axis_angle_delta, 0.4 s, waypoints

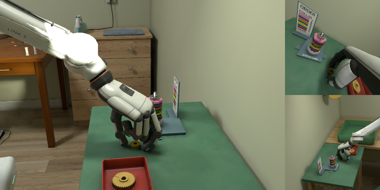R 547 13 21, 0 0 -100, 89 -45 0, 42, tips 21 35 176, 34 98 178, 9 98 178, -14 57 94, -31 56 85. Base. Camera 393 -658 454, 24 89 -39, 97 -26 -1

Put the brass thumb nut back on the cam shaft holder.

position: 0.0 0.0 -0.1; rotation: -0.39 -0.86 -0.34 0.1; gripper: 1.7; thumb: 0.0 1.1 0.0; index: 0.0 -1.2 0.0; middle: 0.0 -1.3 0.0; ring: -0.1 0.0 0.0; little: 0.0 0.0 0.1
base: 0.0 0.0 0.0
